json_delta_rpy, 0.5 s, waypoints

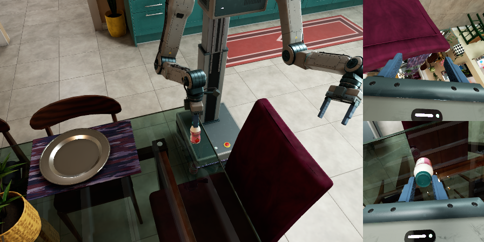R 497 -342 211, 18 -4 -98, 97 -17 18, 32. L 738 123 326, 46 -60 -65, 88 21 43, 85. Camera 1211 -625 1058, -64 20 -74, 30 95 -1

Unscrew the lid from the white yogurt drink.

{"right": {"position": {"x": 86.0, "y": 24.0, "z": 41.8}, "rotation": {"roll": 3.1, "pitch": -10.3, "yaw": -11.1}, "grip": 0.00}, "left": {"position": {"x": 14.3, "y": -60.6, "z": 14.8}, "rotation": {"roll": -27.5, "pitch": 30.7, "yaw": 13.3}}}
